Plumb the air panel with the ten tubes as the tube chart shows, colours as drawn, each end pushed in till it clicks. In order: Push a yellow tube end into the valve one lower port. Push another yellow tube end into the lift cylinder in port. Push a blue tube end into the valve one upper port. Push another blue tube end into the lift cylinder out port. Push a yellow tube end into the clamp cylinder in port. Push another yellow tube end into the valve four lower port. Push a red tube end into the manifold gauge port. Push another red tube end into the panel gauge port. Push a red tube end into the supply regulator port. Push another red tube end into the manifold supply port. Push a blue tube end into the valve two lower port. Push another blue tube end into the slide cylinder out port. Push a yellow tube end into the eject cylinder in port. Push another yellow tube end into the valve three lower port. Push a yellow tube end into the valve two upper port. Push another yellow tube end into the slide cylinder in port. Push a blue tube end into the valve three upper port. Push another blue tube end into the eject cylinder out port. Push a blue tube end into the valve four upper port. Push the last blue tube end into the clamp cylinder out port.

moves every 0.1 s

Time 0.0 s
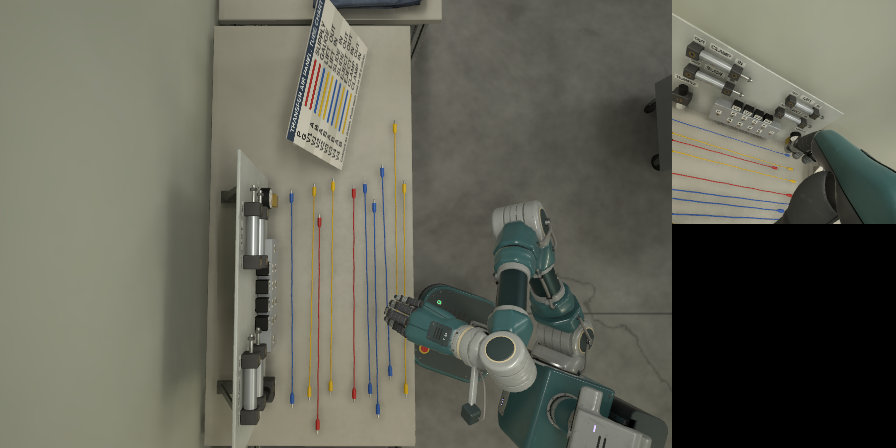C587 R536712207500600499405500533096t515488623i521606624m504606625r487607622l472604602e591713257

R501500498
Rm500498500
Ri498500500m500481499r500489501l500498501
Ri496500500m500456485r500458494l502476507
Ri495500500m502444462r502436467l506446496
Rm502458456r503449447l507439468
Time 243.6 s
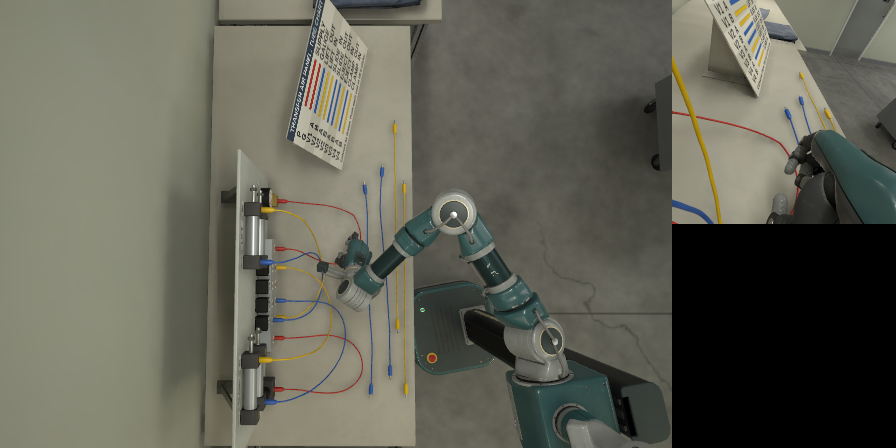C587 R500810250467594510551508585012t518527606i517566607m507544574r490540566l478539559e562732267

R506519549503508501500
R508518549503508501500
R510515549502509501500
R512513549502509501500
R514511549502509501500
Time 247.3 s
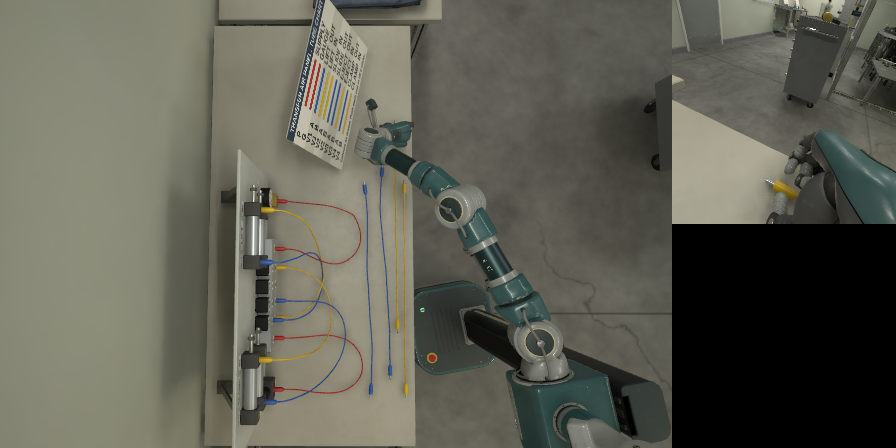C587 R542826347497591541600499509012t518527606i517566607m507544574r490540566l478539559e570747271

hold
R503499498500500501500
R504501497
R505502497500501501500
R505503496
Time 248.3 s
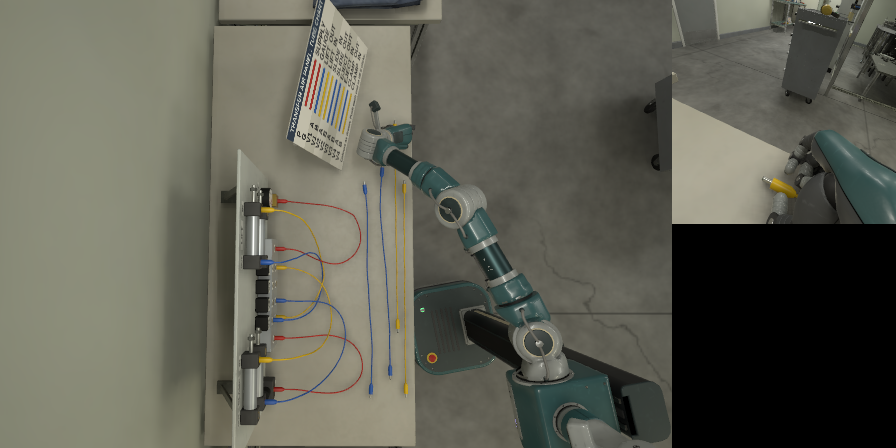C587 R543830346496592540600501507012t518527606i517566607m507544574r490540566l478539559e571748271

R503504497
R502504497
R502504498
R502504498
R502498498
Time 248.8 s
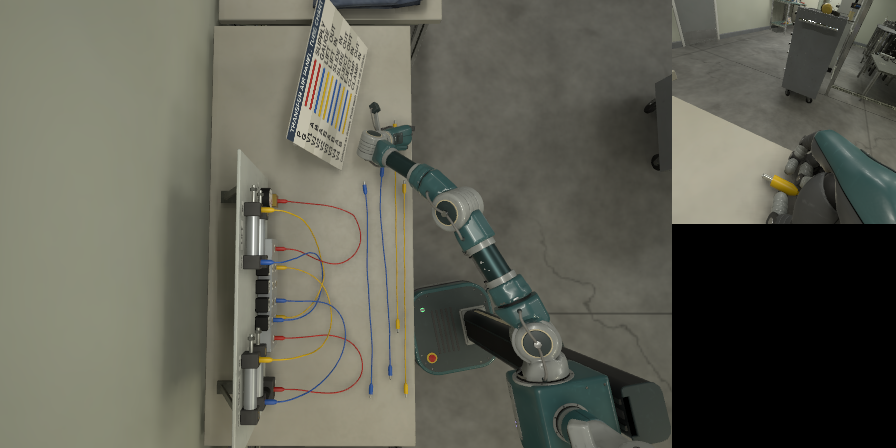C587 R544832346496592540600501507012t518528606i517566607m507544574r490540566l478539559e569750270

Ri500500501
hold
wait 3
Rt500502500i500498500
R502499497t500505500i501495500
hold
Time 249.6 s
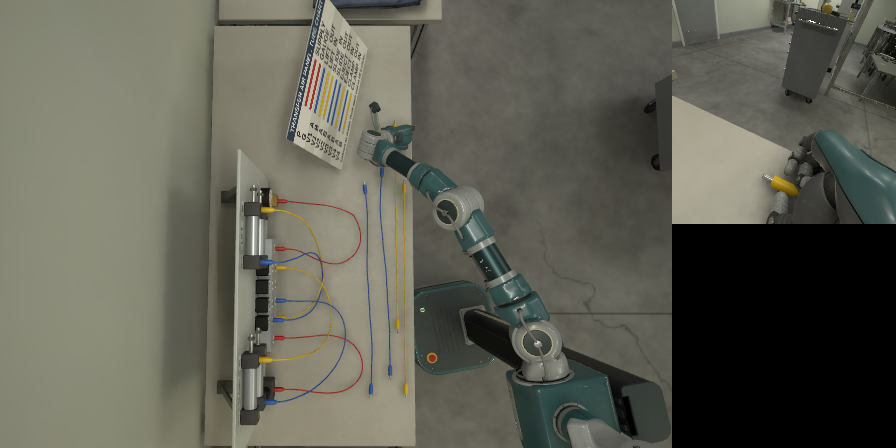C587 R544832346496592540600501507010t518529606i518564608m507544574r490540566l478539559e570750270

Ri501495500
Ri500495500
R502499498t500501500i500495500
Rt499502500i500495500
Rt500504498i501495498r500500499
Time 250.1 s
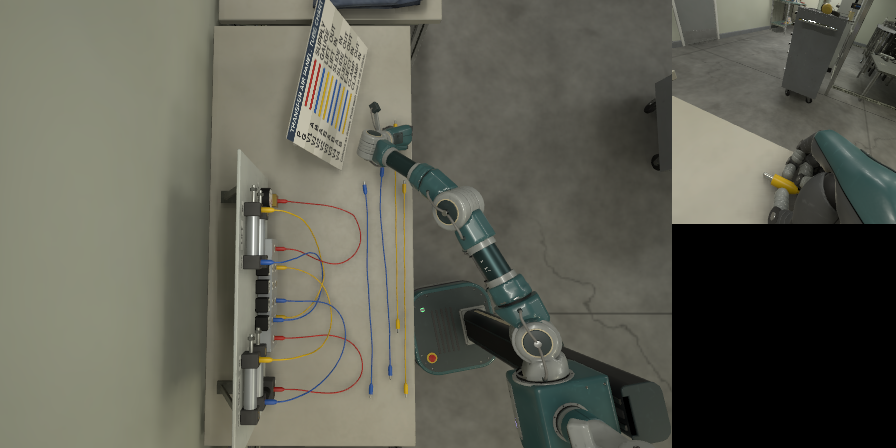C587 R544832346496592540600501507003t518532606i518558608m507544574r490540566l478539559e570750270

Rt501513493i502489493m500500497r500500497l501500498
Rt503521487i504482486
Rt502517490i503485489m500500497r500500497l501501497
Rt502514494i503487493m500500497r500500497
R502499498t501509497i501490496m500500497l501500498
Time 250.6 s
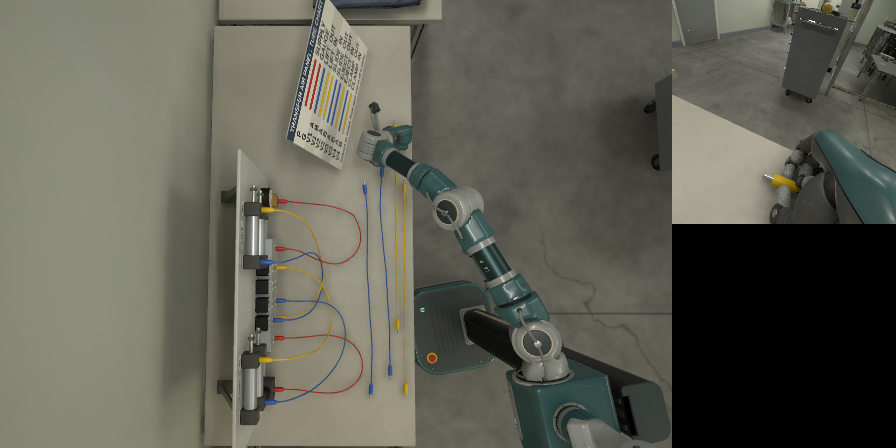C587 R544832346496592540600501507000t518535605i519557607m507544570r490540562l479540556e570750270

Rm500500497r500500497l500500498
Rt501511495i502489494m500500497l500500498
Rt502514493i503487492m500500497r500501497l500500498
Rt502516491i503485490m500500497r500501497l500501498
R502500498t503518490i504483489m500500497l500501498
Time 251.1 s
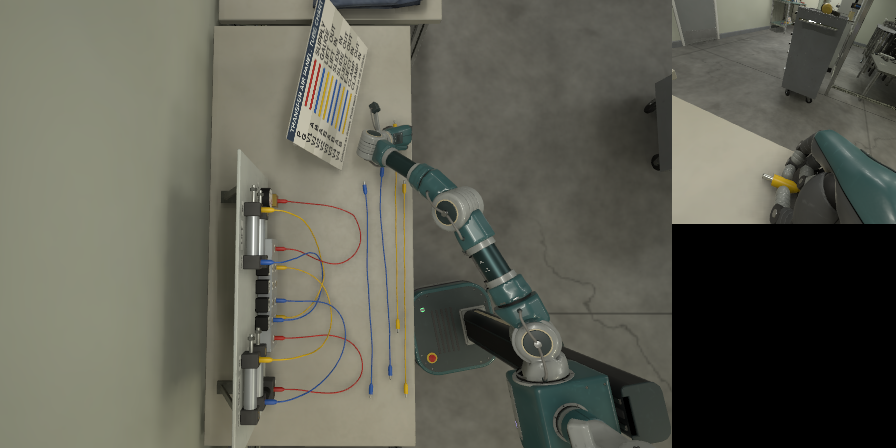C587 R544832346496592540600501507000t517535606i519556607m507544565r490541558l479540553e569750270

Rt503520488i504481487m500501498r500501498l500501498
R502500498t503521487i504480486
Rr500501499l500501499
Rr499501499
hold
Rl502497502
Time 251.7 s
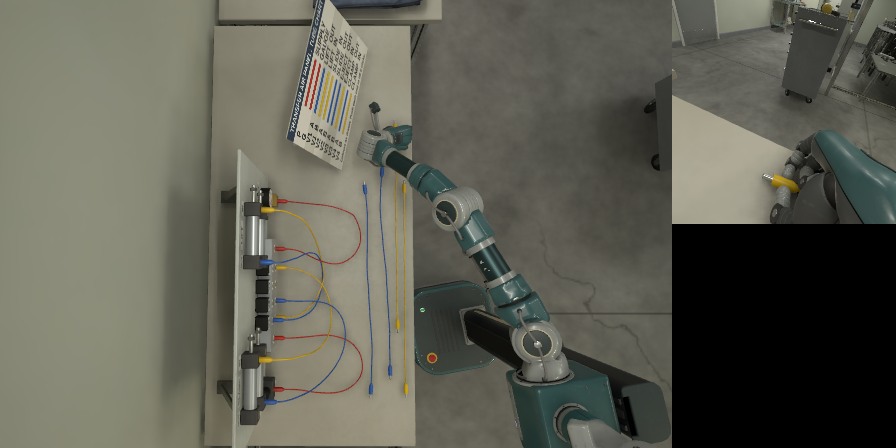C587 R544832346496592540600501507000t518535605i519556607m507545563r490542556l479540552e569750270

Rr500501500
Rl502497503
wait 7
R502494498
R501488497
R499481497500498501500
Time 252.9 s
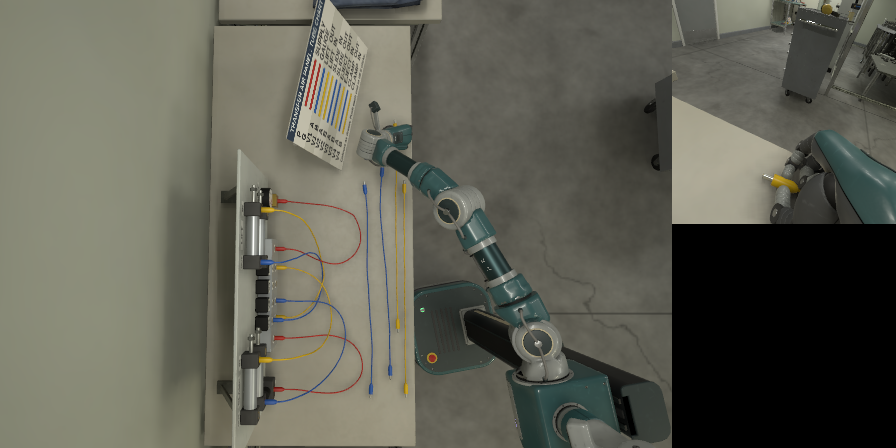C587 R543830346496592540600501507000t517535606i519556607m507545563r490543556l480538554e571748271

R495477495499496502500
R492478494497492505500
R489481493495487508500
R486483492495485509500
R484485492495485509500
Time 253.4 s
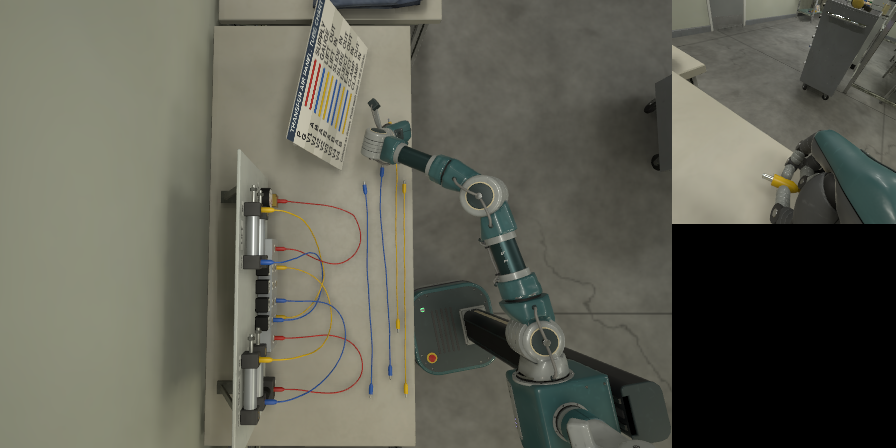C587 R537820343480593532596512524000t517535606i519556607m507545563r490543556l480538554e584741277

R483486492494484509500
R483486492494484509500
R483485491495485509500
R482485490494485509500
R481486489494484509500
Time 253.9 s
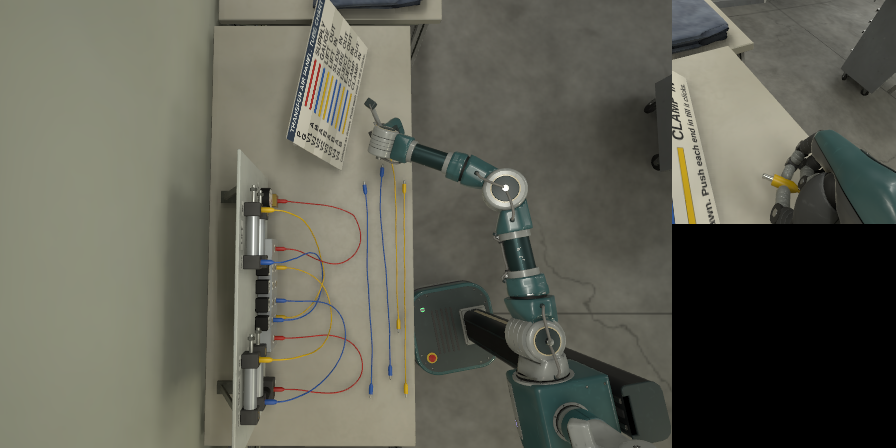C587 R526812339459590513582531548000t517535606i519556607m507545563r490543556l480538554e595741279

R481486488494484509500
R481486485494485509500
R480487483494485508500
R478486480494484508500
R476485477493484507500
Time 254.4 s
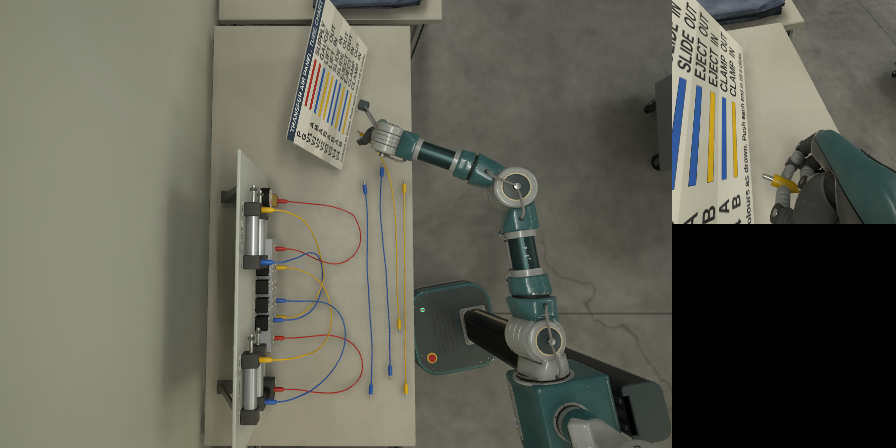C587 R514805330445583489559548564000t517535606i519556607m507545563r490543556l480538554e599741280

R474484473492485505500
R471484469491485504500
R470484465491484504500
R472484464491484503500
R473485464492485503500
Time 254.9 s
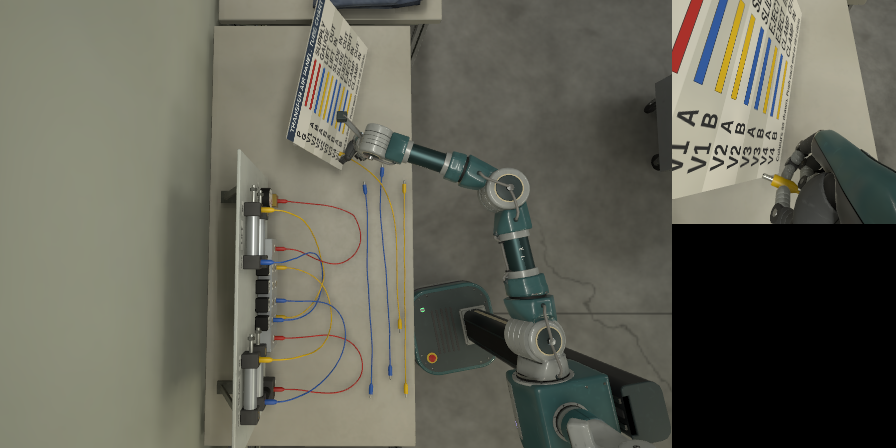C587 R499797312446574460535563569000t517535606i519556607m507545563r490543556l480538554e592740279

R472486463492486503500
R473486462492486503500
R473486462492486503500
R473486463492486503500
R473486463492486503500
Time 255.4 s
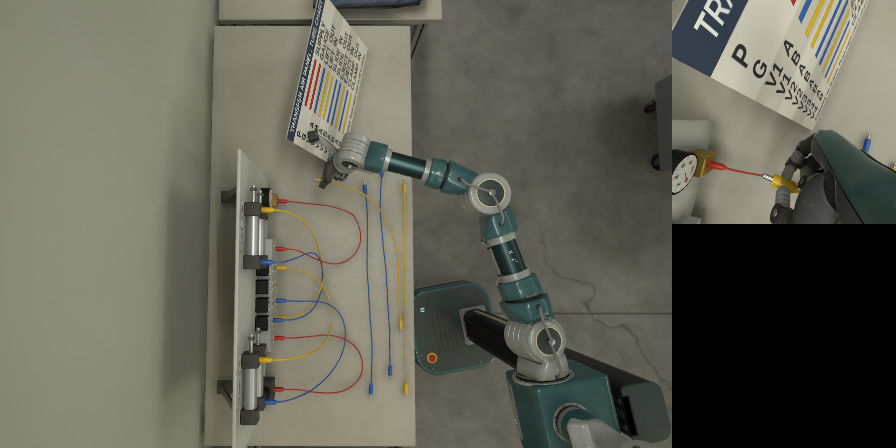C587 R483789292456564437513574566000t517535606i519556607m507545563r490543556l480538554e580737276

R473484464492486503500
R475483466493488503500
R479483470496493502500
R483482474498498501500
R485481477499501501500e485493492
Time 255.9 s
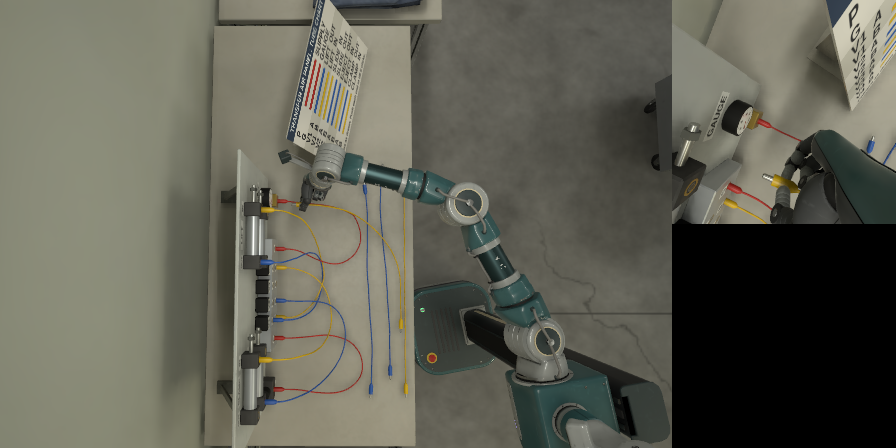C587 R471781276466556424500581559000t517535606i519556607m507545563r490543556l480538554e568735270

R487481479500502501500e489490493
R491486484e491492494
R495490489500501500500e493496495
R498495495e494499496
Re495502498
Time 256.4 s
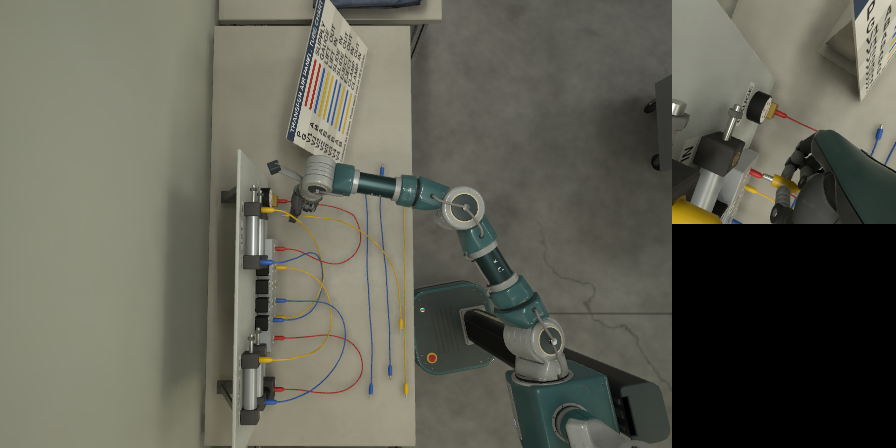C587 R465774268464555425501581559000t517535606i519556607m507545563r490543556l480538554e564732268

hold
hold
hold
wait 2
R502499499
R502499500
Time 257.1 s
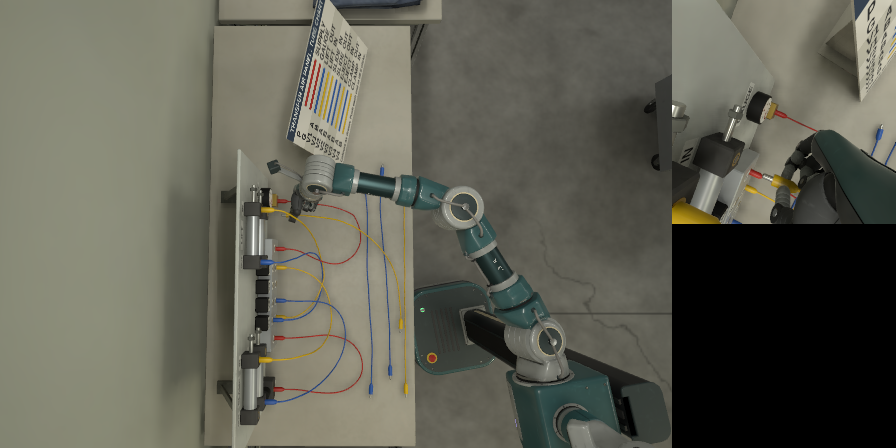C587 R465774268464555425501581559000t517535606i519556607m507545563r490543556l480538554e564732268

hold
hold
hold
R498499498500501500500
R494499499500501499500
R490499499501502498500
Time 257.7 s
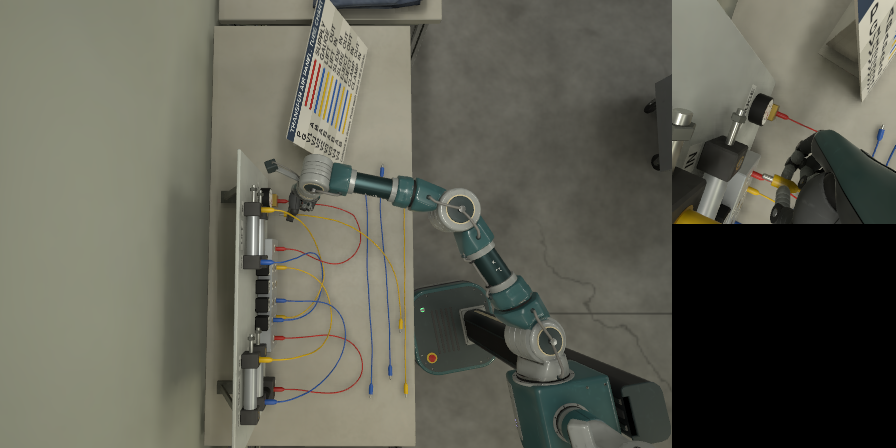C587 R463774268464555425502581558000t517535606i519556607m507545563r490543556l480538554e562732267

R487499499501502498500
R489499500500502499500
R492499500500501499500
R496498500
R497498498
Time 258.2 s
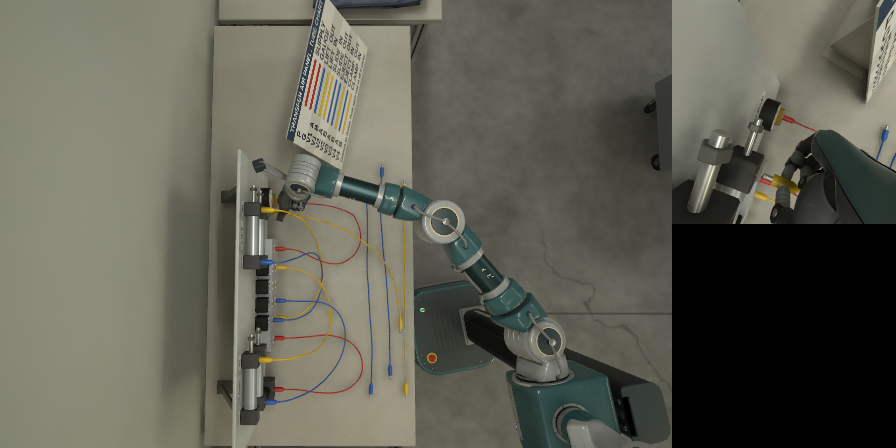C587 R457774269464556426505581559000t517535606i519556607m507545563r490543556l480538554e553731260

R498499498
R498499498500501500500
R499499499
R499499499
R498499498
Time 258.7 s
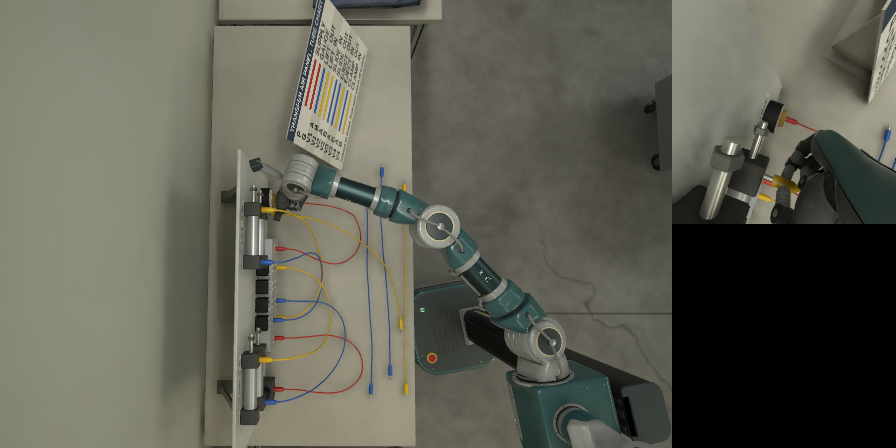C587 R455774269463556426506581559000t517535606i519556607m507545563r490543556l480538554e551731258

R497500498
hold
hold
hold
R500498497
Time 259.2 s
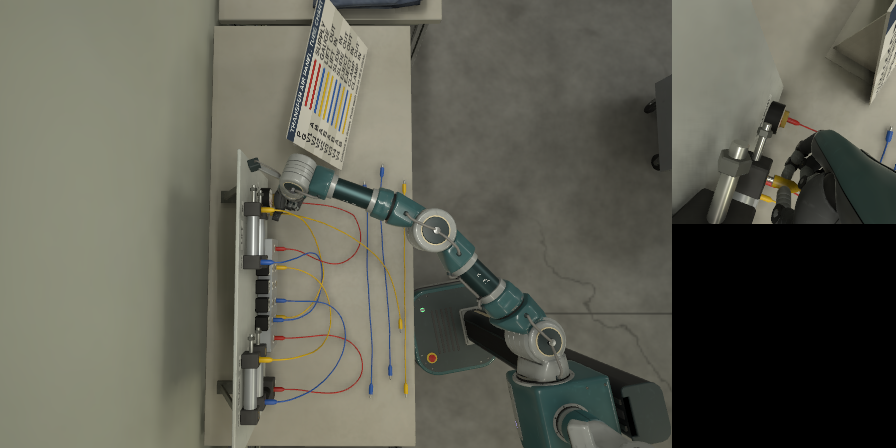C587 R454774269463556426506581559000t516535606i519556607m507545563r490543556l480538554e548731256

R497498496
R496498495
R495498495
R494498495
R494498494
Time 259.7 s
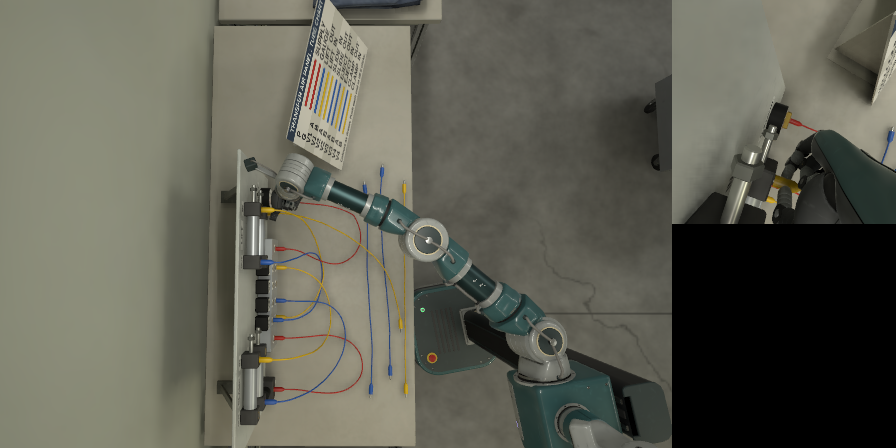C587 R452774269463556426507581558000t515536605i519556607m507545563r490543556l480538554e544731250

R496498494
R497498494
hold
R497499494
hold
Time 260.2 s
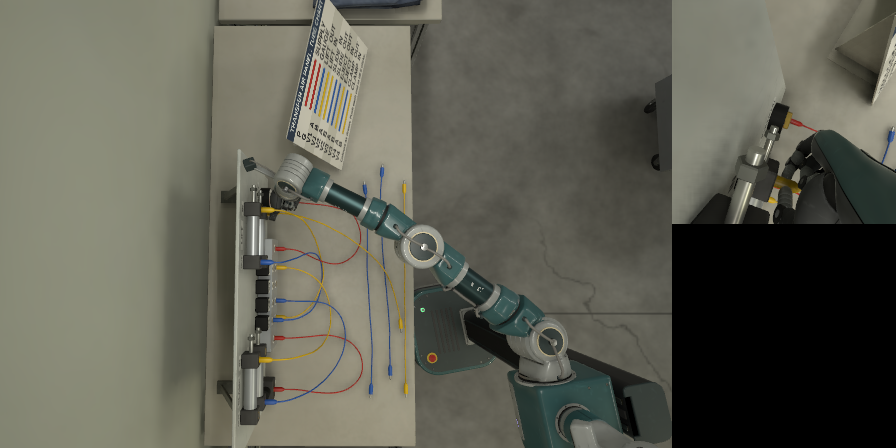C587 R452774269463556426507581558000t515536605i519557607m507545563r490543556l480538554e541731247

hold
R499499495
R502499495
R504500496
R505500496
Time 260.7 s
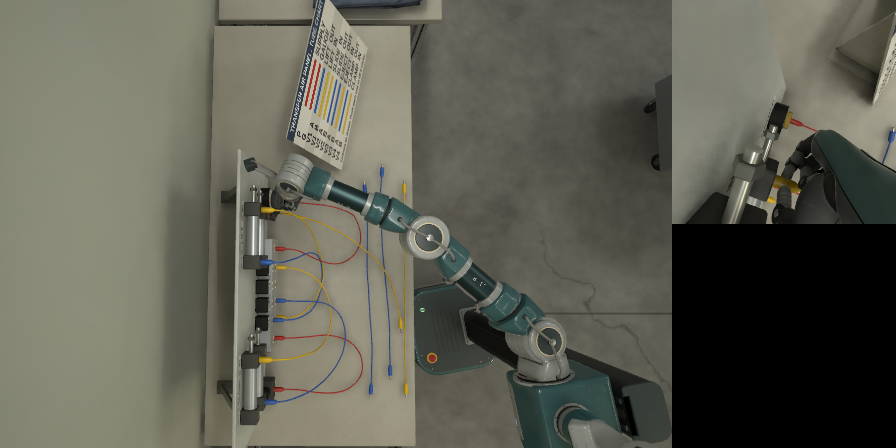C587 R452774269463556426506581558000t516536605i519556607m507545563r490543556l480538554e544731251

hold
R503499495
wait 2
Rt503516491i503484490l500499500
Rt501506497i501494497l500500501
Rt500499500i500500501l500501500
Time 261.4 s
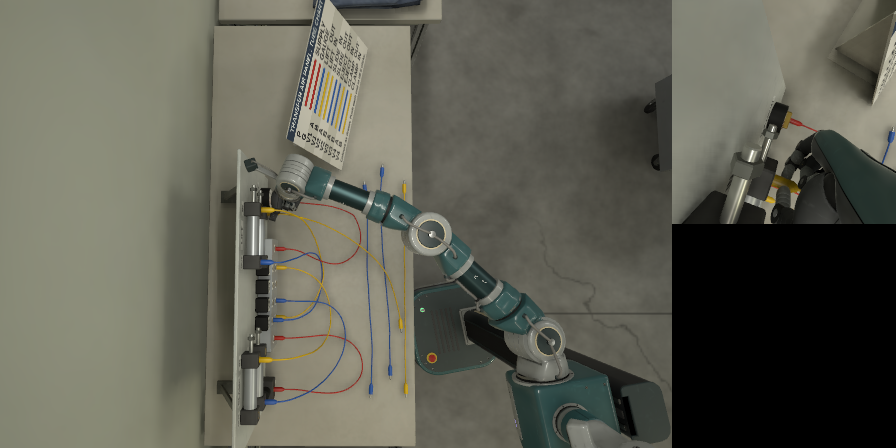C587 R453774269463556426506581559001t517535606i519557608m507545563r490543556l479538554e546731253

Rt500499500i500501500l500501500
Rt500498500i500501500
Rt500497500i500502499
R504499497t500494501i499506500m500500502r500499501l501500501
Rt500491502i498510500m500499505r500500503l501500502
Rt500495500i498509500m500500506r500498506
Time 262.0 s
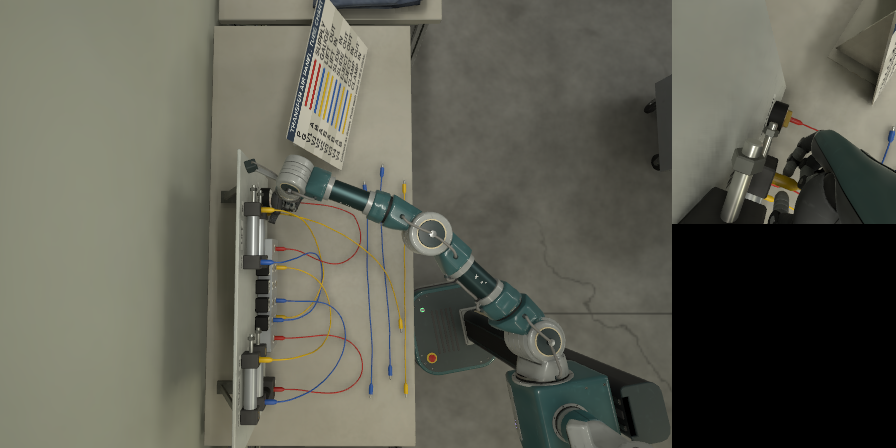C587 R453774268463556426506581559011t517528607i518564608m507544565r490543557l479539555e547731254

Ri499504500m499500506r500499503l500500502
Rm499500506r500497504l500500502
Ri500499500r500498504
Rt500501500i500499500m500499503r500499505l500500502
Rr500500502
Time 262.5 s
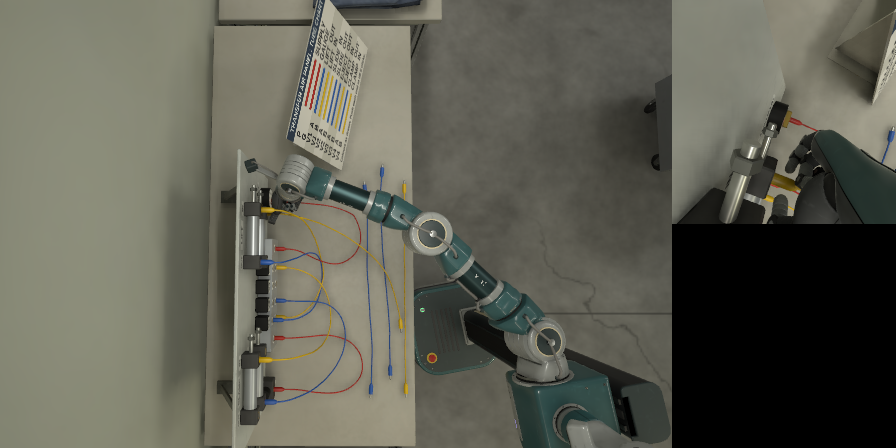C587 R453774268463556426506581559015t517526606i517568608m506544573r490540565l479539558e547731254

R504499498r500501501l500500502
R509498499
R516497501r500500501
R523496504
R527495507500499501500
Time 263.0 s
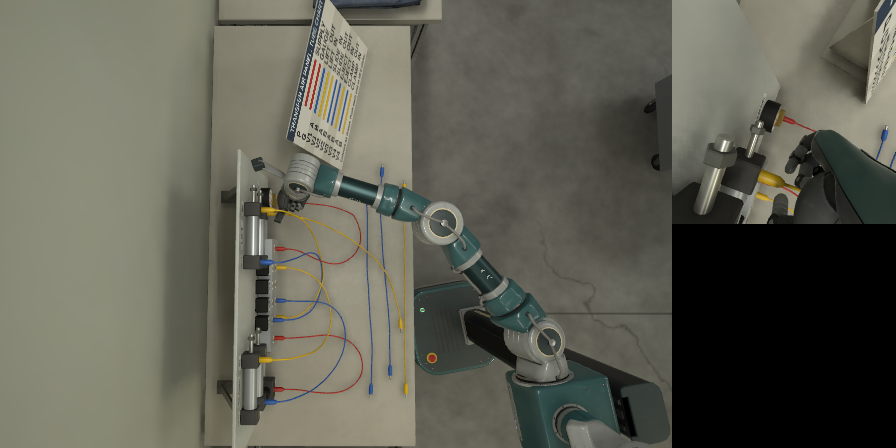C587 R458773270463556426506581559013t517527606i517568608m506543574r490540566l478539560e554731261

R529496513500497502500
R530498519500494503500
R532501521501492503500
R533505518503491502500
R530508505506488502500
